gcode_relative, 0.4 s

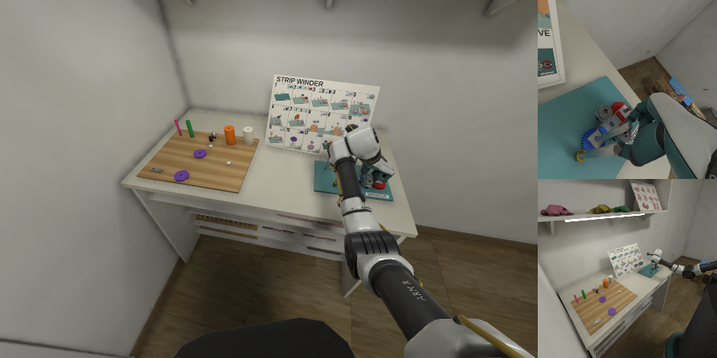R 562 -451 52, 0 0 -100, 3 -100 0, 15, tips 13 26 124, 15 67 125, 7 45 63, -9 41 56, -22 41 51. Base. Head -8 43. Camera 103 -15 598, 68 -10 -72, -14 -99 1

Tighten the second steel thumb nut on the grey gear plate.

G91 G1 X-1.0 Y-0.8 Z0.6 A0.2 B-0.4 C46.6 S16.3
M100 (index) 0.0 0.9 0.0
M100 (middle) -1.0 -2.3 7.8
M100 (ring) -1.1 1.0 5.7
M100 (little) -0.8 -0.5 4.6
